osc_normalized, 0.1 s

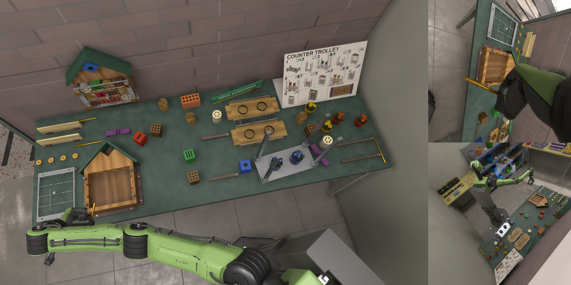R 349 -642 303, -68 33 -66, 10 -84 -53, 0, tips 17 38 105, 19 53 107, 6 44 66, -10 36 62. Base. Camera 113 -240 1381, -25 -29 -92, -75 66 -1

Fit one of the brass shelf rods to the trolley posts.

[-0.002, -0.003, 0.000, 0.000, 0.000, 0.000, 1.00, 0.000, 0.000, 0.000, 0.000, 0.000, 0.000, 0.000, 0.000, 0.000, 0.000, 0.000, 0.000, 0.045, -0.001, -0.058]
